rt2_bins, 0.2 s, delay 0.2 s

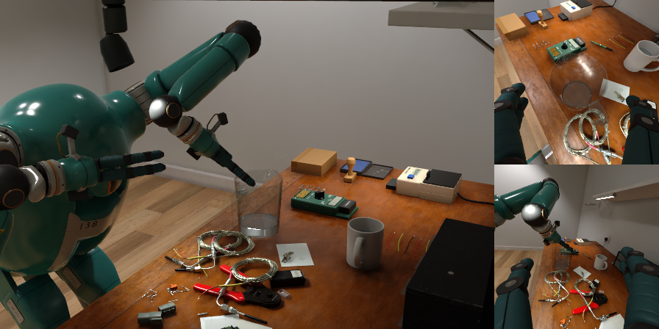R 403 -157 1055, 27 96 -7, 94 -25 22, 126, tips 0 -75 146, 12 74 147, -12 74 147. L 416 184 924, 42 57 -71, 80 -60 0, 126, tips 0 82 141, 12 -82 143, -12 -81 143. Camera 1076 -883 1402, -48 81 -35, 86 51 -1

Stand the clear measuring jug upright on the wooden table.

0 128 128 128 128 128 128 0 128 128 128 128 128 128 128 128 128 124 123 138 128 128 128 0 128 128 128 128 128 128 128 128 128
